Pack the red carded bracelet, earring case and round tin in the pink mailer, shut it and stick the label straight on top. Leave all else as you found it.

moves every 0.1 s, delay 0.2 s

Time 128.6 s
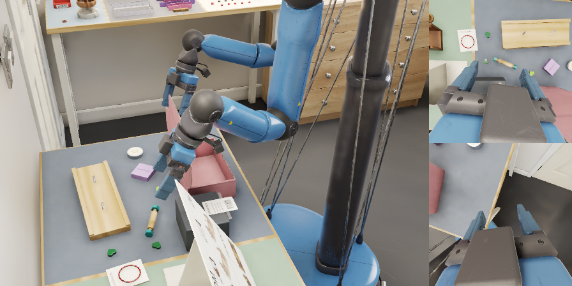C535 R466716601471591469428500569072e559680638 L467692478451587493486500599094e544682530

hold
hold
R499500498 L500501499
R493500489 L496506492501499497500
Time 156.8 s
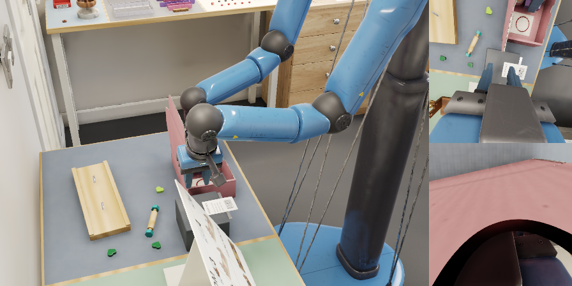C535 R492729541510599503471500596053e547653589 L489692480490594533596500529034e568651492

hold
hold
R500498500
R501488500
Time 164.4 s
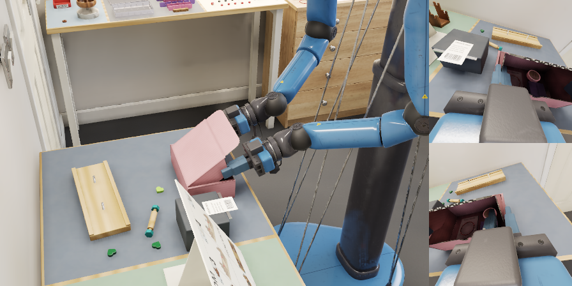C535 R492709555409531474474504596022e586657630 L505709509410531471468496595001e625657499

R514491532509496495540
R512487523515494494540
R513482505520492495540
R513478492523490495540
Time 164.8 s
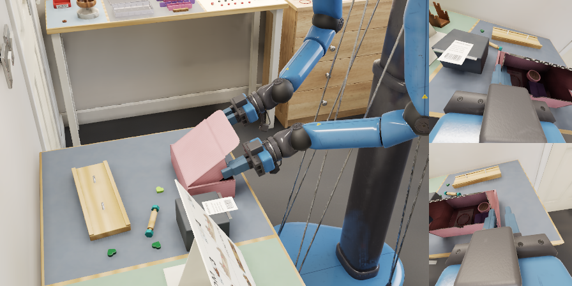C535 R499705565412538474470496595022e593653639 L505709509410531471468496595001e625657499

R514474485526488494540
R514470478528487493529
R512467473528485492500
R506467469527483491500
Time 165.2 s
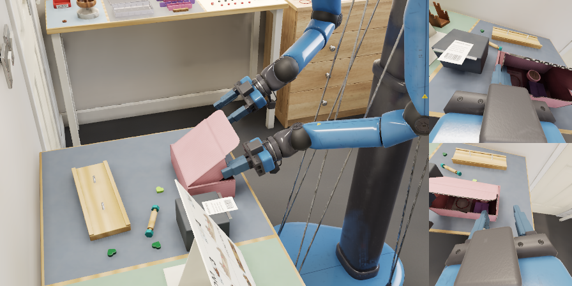C535 R505694561420555477453467582063e592651644 L505709509410531471468496595001e625657499

R498470467525482491500
R488475467523480490500
R476484470521478490500
R473495477516480492500
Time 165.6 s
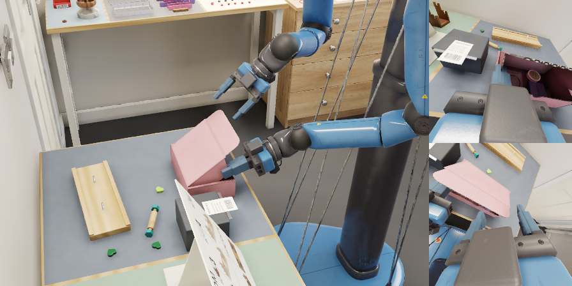C535 R507681548434573483430448549071e582657630 L505709509410531471468496595001e625657499

R482509487509488495500
R494516496504495498500
R503515502
R509513504
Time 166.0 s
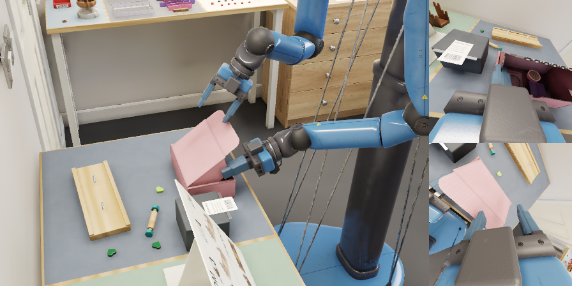C535 R498680539446583484416450520071e572660610 L505709509409531471468496595001e625657499

R510515504
R510517503500500501500
R511521504499500503500
R509520504499500504500
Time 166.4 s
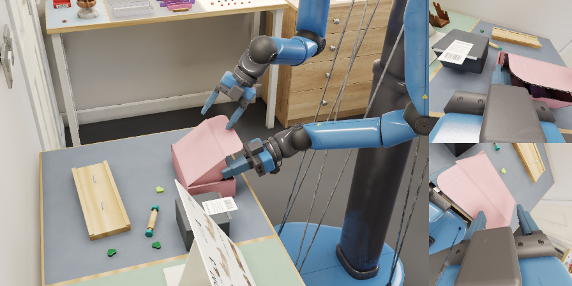C535 R500686540446583484416449519070e574660613 L505709509409531471468496595001e625657499

R505511502499499503500 L499500500500499499500
R502502501
R501495500500500500500
R500493500
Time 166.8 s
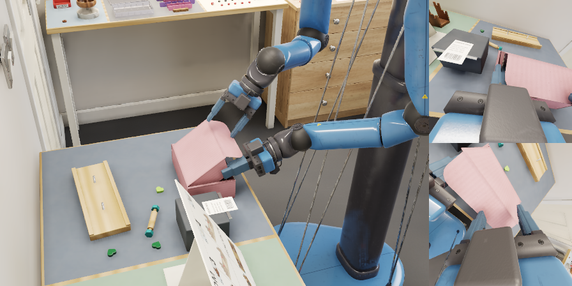C535 R504693541442580482418445519070e578659619 L505709509409531471468496595001e625657499

R500496500
hold
hold
L500500500500500499521
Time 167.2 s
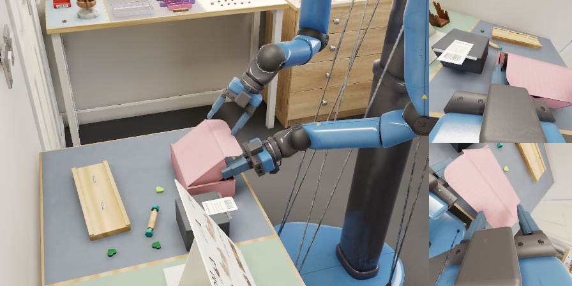C535 R504691541443580482418446519070e578659619 L505709509410531471468496595001e625657499

hold
hold
hold
hold
hold
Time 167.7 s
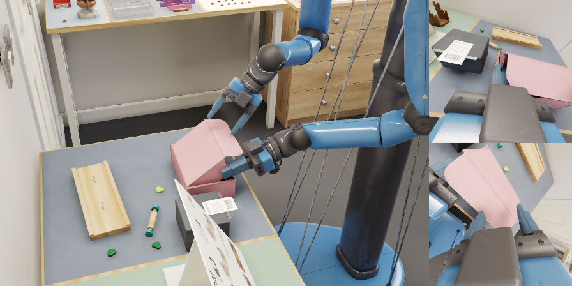C535 R504691541443580482418446519071e578659619 L505709509410531471468496595005e625657499

L501500500
L508496502500500501500
L516491502
L519491488499500496500
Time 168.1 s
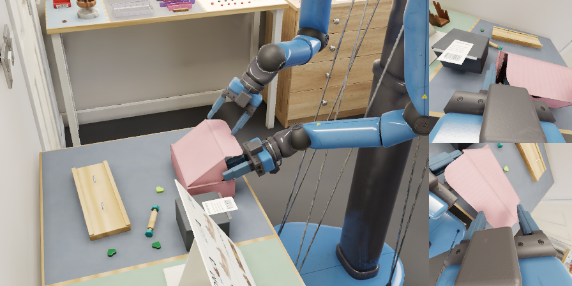C535 R504691541443580482418446519071e578659619 L505709509410532471468496595022e625657499

L518492471500499489478
L502489469503496487500
L483485476505492487500
L472486483507490486500
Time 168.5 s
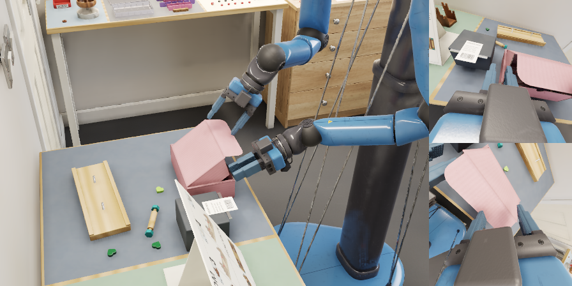C535 R504691541443580482418446519070e578659619 L512706506411536470468498595022e635654498

L464492492511493484500
L458497500515498482500
L456503510519505480500
L457508519522510480500
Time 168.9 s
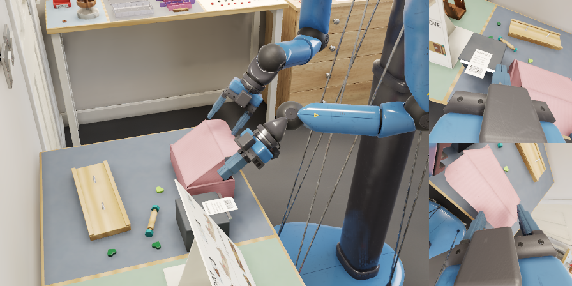C535 R505691541443580482418446519071e578659619 L502700496427559467456496590000e624658505

L461511525523513480500
L466513528523515481500
L470514528523515482500
L473514528523514482500
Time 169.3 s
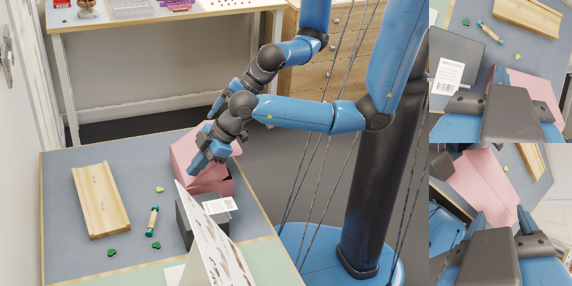C535 R504691541443580482418446519070e578659619 L483704503447585498464480591000e594659507

L478513527520511484500
L484514524516508487500
L489516522513506489500
L493517519507503494500
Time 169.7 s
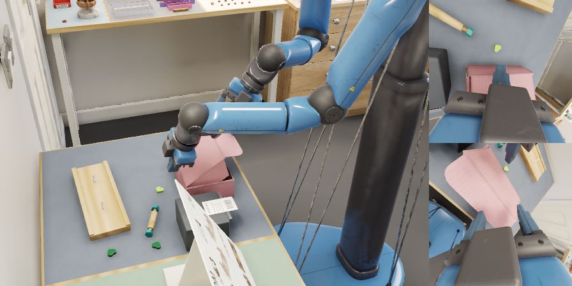C535 R504691541443580482418446519071e578659619 L471710515474590536474458587000e565651503

L498516515
L506512509500500500500
L510507504
L511503503
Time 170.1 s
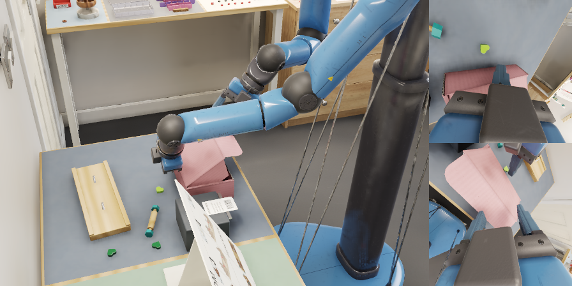C535 R504692541443580482418446519071e578659619 L467717524486587548475450583000e552643503

L509501502
L505500501
hold
hold
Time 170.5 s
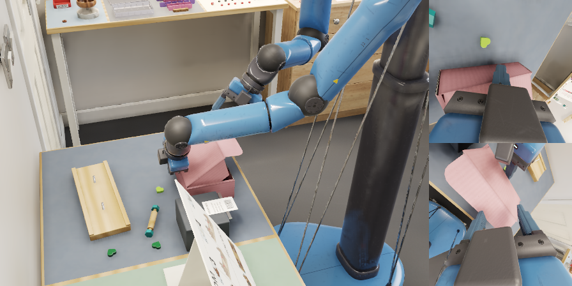C535 R505692541443580482418446519071e578659619 L471718525485587548475450583000e556646504

R499502499499500502500
R499505499499500504500
R498509499499500505500
R496512499499500504500 L501501501
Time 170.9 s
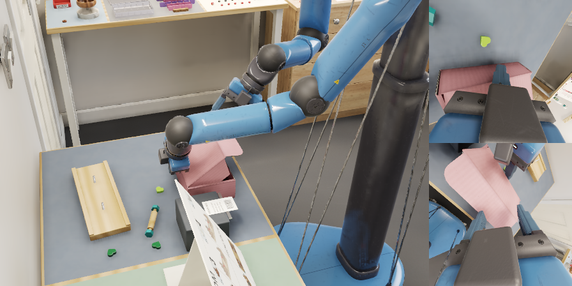C535 R504692541443580482418446519071e578659620 L471718525485587548475450583000e557647504

R493514498499500501500
R490514498501501497500
R488513497504501489500
R488512496506500482500
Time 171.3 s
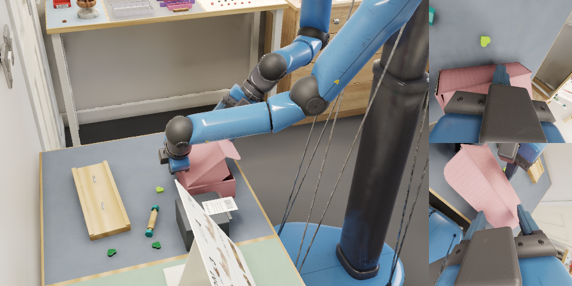C535 R503697541439577481421442520071e578659621 L471718525485587548475450583000e557646504

R489511496506500480500
R490511497506500481500
R494510498504500488500
R498509499501500497500
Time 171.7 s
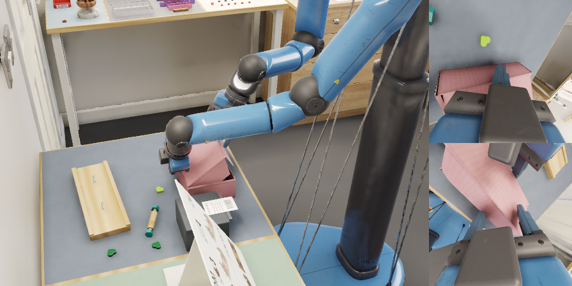C535 R498702539455588486411457517071e571660609 L472719525485587548475450583000e557646504

R502510501499500502500
R504511502
R503510501501500497500
R502509501502500492500 L500499498
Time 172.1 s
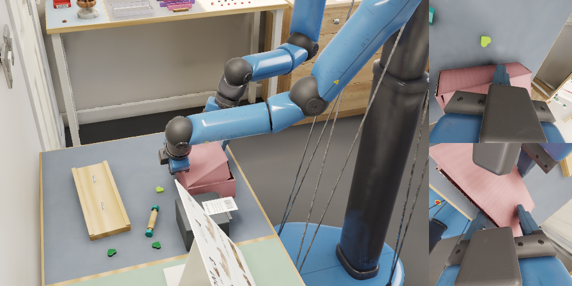C535 R497707539466594490407468516071e568660605 L472719525486587548475450583000e557646504

R502509500504501487500 L500495491
R502508500505501483500 L500490482499501501522
R502507501505500482500 L501487475491507505500
R504506501504500484500 L504486473483513510500
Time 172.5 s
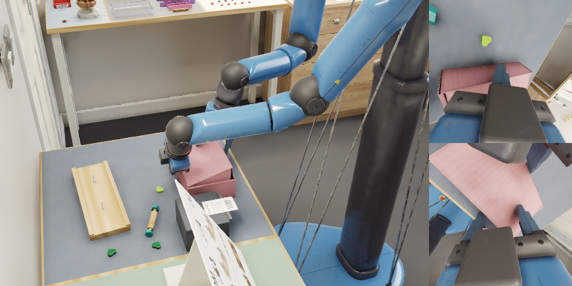C535 R498711539476597493404477515071e565659602 L472718524486587548475450583000e557647503

R504505501503500490500 L507487477479516513500
R504505502502500495500 L510490481477517513500
R503505502 L515491482477518513500
R502505501 L519491481478519514500
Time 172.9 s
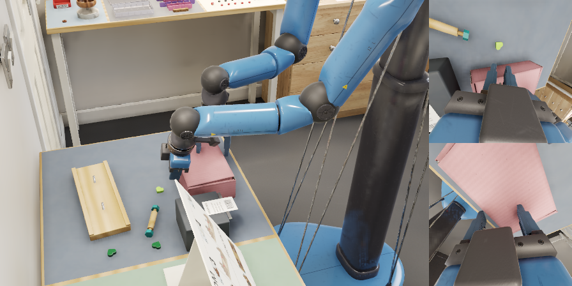C535 R499713539497600499401497514071e557657596 L473713514481592534491464593019e564651503

L524491480478519514500
R501501500 L528492479478519513500
R501494500 L532493479478519513500
R499486499500500499460 L535493480477519513500
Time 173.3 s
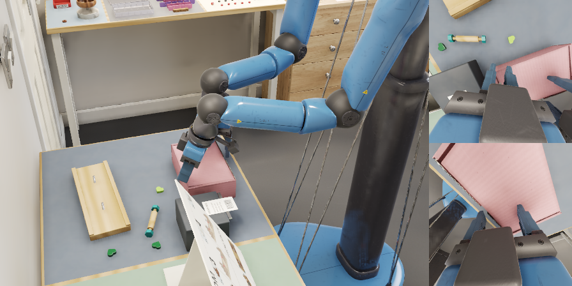C535 R500715540499600500401499514071e557657596 L482708504465594506526504596022e582657506

R488479491499500500460 L538492480477519513500
R477477483499500501460 L539492481476519513500
R469481478500500502500 L537494482476518513500
R466487476500500502460 L535494483476517512500
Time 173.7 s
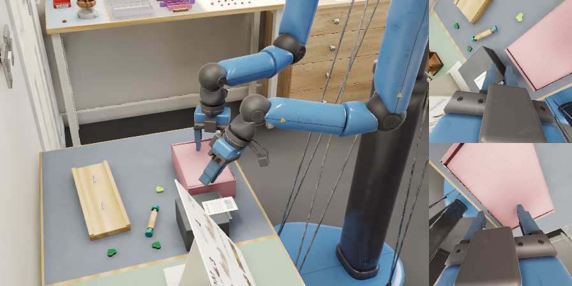C535 R499711539500600500401500514071e555656594 L495705496449585490546537580022e608660508

R472491480500500502460 L531494485475517512500
R480493487499500501469 L526494488476516512500
R490496494499500501500 L520494492480512510500
L514496495485508507500
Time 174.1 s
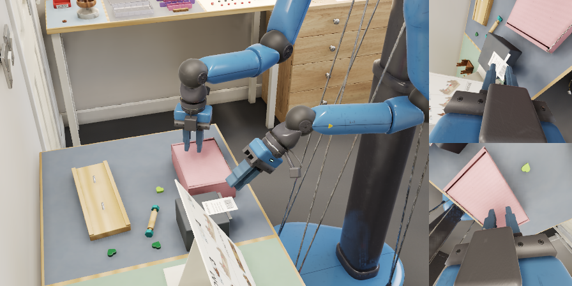C535 R484703529497600500401498514016e544651584 L513701487428565478554574540022e634655512

L507498497492504503500
hold
hold
L500501499500500500500
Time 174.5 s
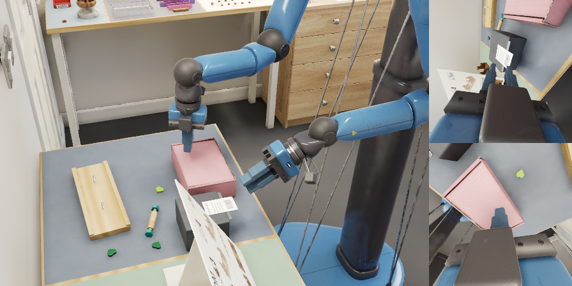C535 R482702527497600499401497514000e542649582 L519700485418552475550585515022e643651517

hold
hold
hold
hold
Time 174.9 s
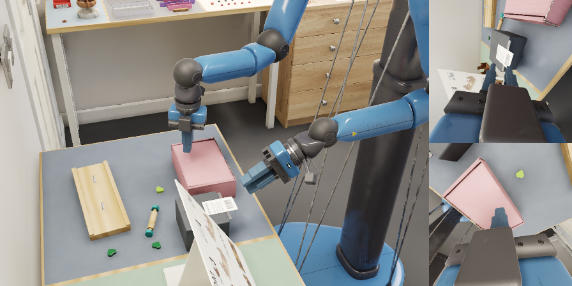C535 R482702527497600499401497514000e542649582 L519700484418552475550586515022e643651517

L496509499500501500500
L490518498
L484523496
L482524494
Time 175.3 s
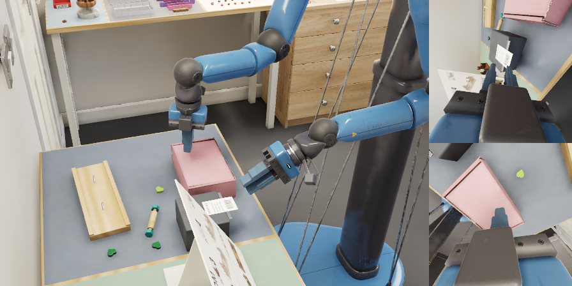C535 R482702527497600499401497514000e542649582 L519700485418552475550586514022e642651517

L482516494
L485507496
L492502498
hold
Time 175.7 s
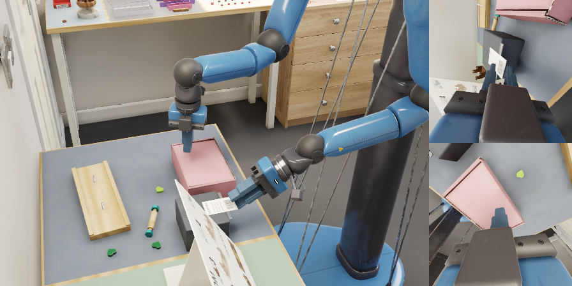C535 R482702527497600499401497514000e542649582 L511711482418551476549586514022e633655515

hold
L501500500500501500478
hold
hold
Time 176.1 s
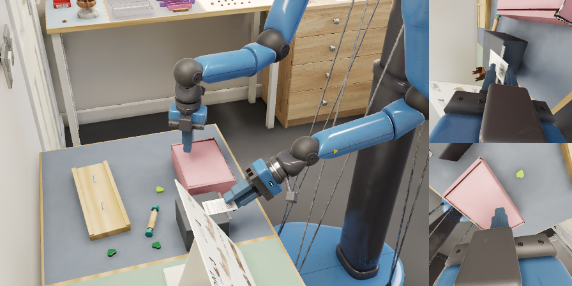C535 R482702527497600499401497514000e542649582 L509711482418552476550586514022e631656515

hold
hold
hold
L502501501
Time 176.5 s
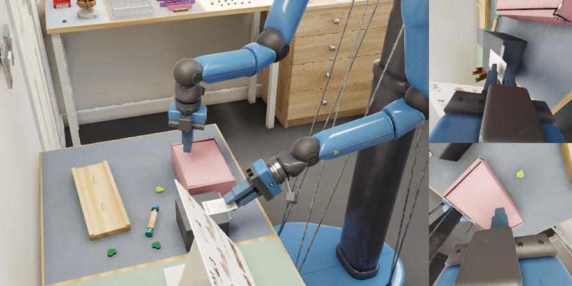C535 R482702527497600499401497514000e542649582 L509711482418552476550586514010e631656515

L503497501
L504490502
L506479502
L507471502
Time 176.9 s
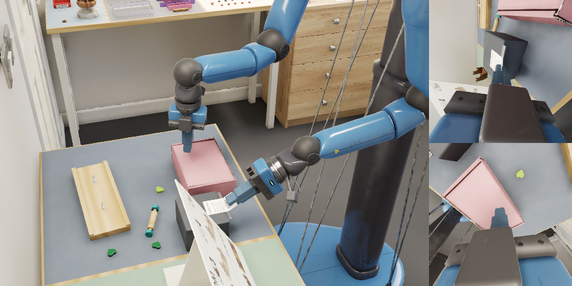C535 R482702527497600499401497514000e542649582 L509710482418552476550586514000e631655515

L506474502
L504481501
L502490500
L500497500
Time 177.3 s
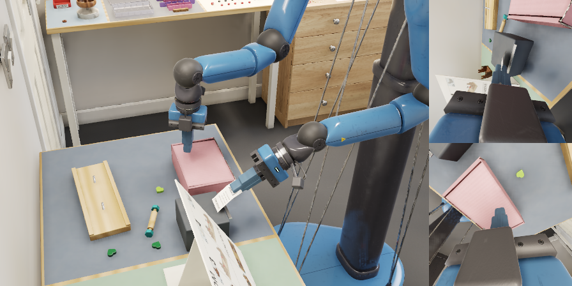C535 R482702527497600499401497514000e542649582 L512700483418552476550586514000e636654516

hold
hold
L497499509
L493497520500501501500
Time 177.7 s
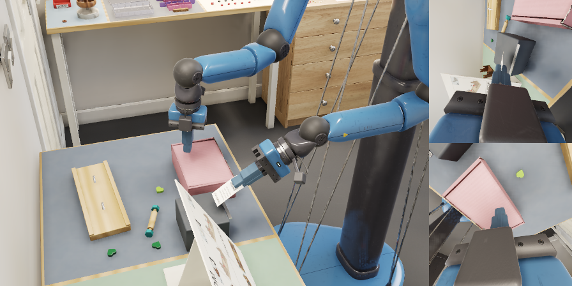C535 R482702527497600499401497514000e542649582 L512697483418552476550586514000e637653516

L487497532500502501500
L484499542500503501500
L483502547
L484504548500499501500
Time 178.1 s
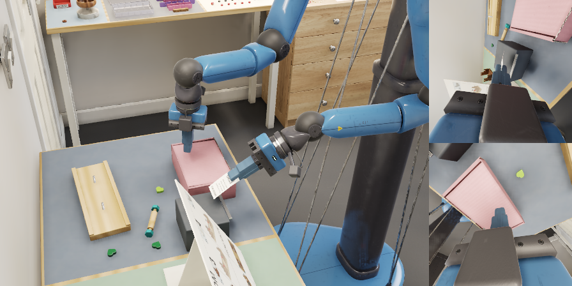C535 R482702527497600499401497514000e542649582 L510697489417551477549586513000e637654510

L485507547500498502500
L486509547500498504500
L486509547499498505500
R500501501 L487510543499498505500
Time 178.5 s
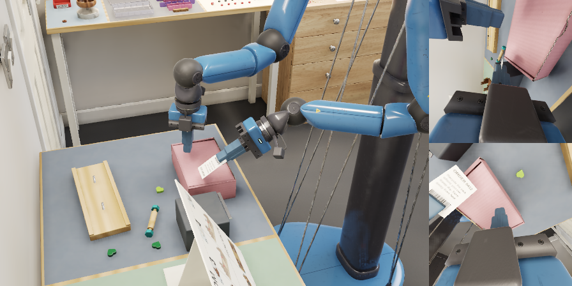C535 R482702527497600499401497514000e542649582 L502698512416549477547587512000e626657500

R503509501 L491515530
R506518502 L495520517500500501500
R507521502 L498520507
R507519502 L500516501
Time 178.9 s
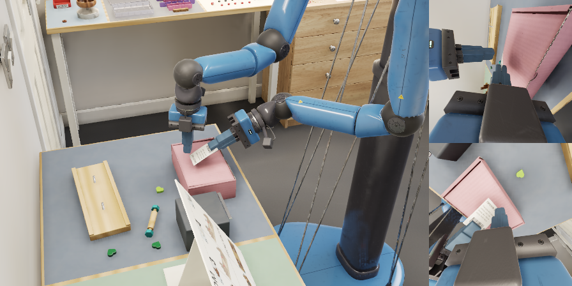C535 R482704527497600499401497514000e542650583 L497704530414543474541590512000e612659503

R505511501 L501510499
R502503500 L500503500
R500500500
hold
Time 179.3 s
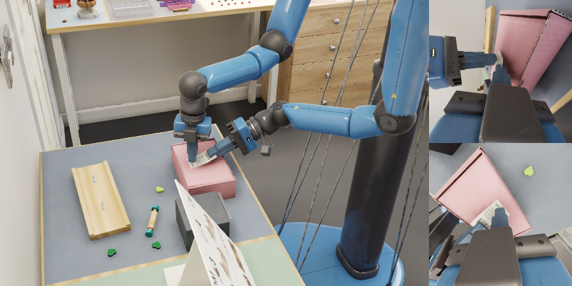C535 R485712528497600499401497514000e545651584 L496710532413542473541591512000e609660504

R500500500
R500503500
R501506500
R501507500
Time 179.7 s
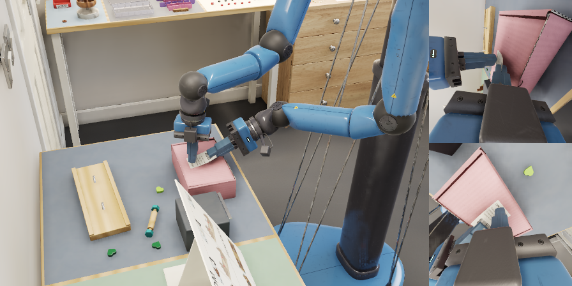C535 R485712528497600499401497514000e545651584 L496711532413543474541591512000e609660504

R501507500 L500500500500500500512
R500505500
hold
hold
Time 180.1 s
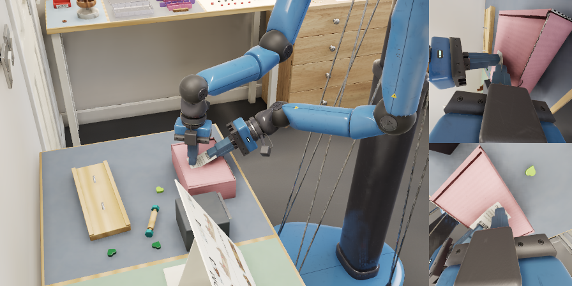C535 R485714528497600499401497514000e545651584 L496711532413543474541590512000e609660504

hold
hold
L501499500
L507495502
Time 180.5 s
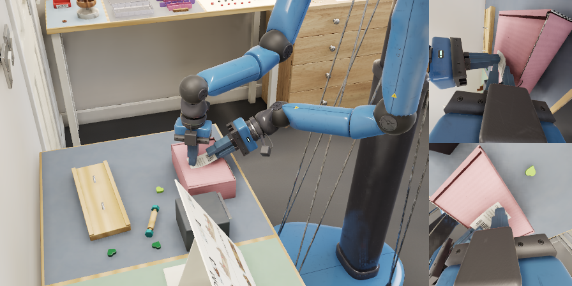C535 R485714528496600499401497514000e544651584 L496711532413542474541591512013e609660504

R501503501 L515490503
R502498501 L519481495
R505494502 L519473484
R513495503 L518467475
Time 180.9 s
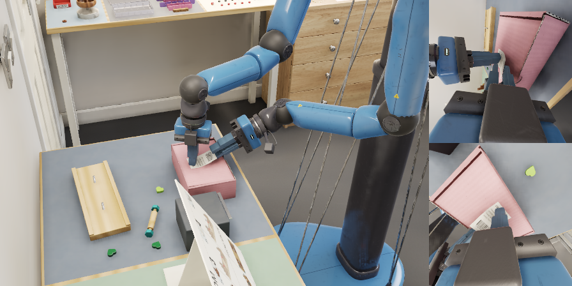C535 R485714528496600499401497514000e545651584 L499709533413542474541591512013e612659502

R520500506 L516465471
R515505505 L512470474
R505507502 L508478481
R500505500 L504489490
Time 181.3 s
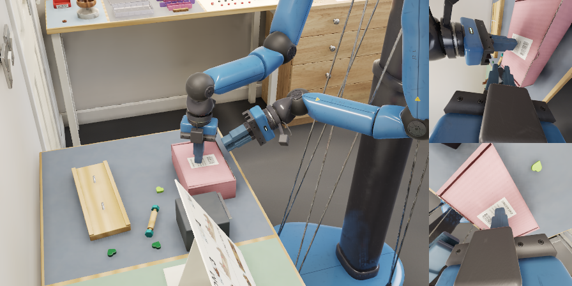C535 R490713530497600499401497514000e549653587 L508695523414543474541590513013e624657494

hold
R499503500
R499502500
R501498501
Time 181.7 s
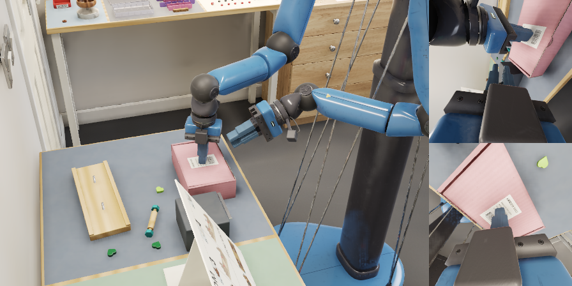C535 R492715530496600499401497514000e550654588 L510689518413543474541590512013e630655493

R504494502
R512495504
R519500506
R515505504
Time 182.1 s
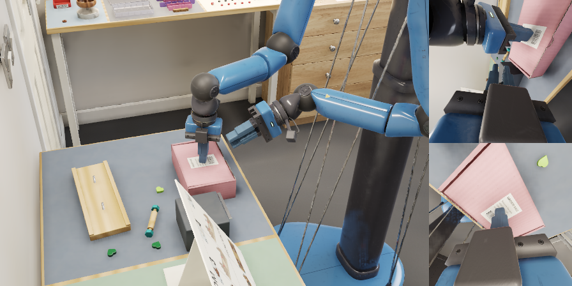C535 R492714531497600499401497514000e551654588 L510689518413543474541590512013e630655493

R505507501
R500505500
hold
hold
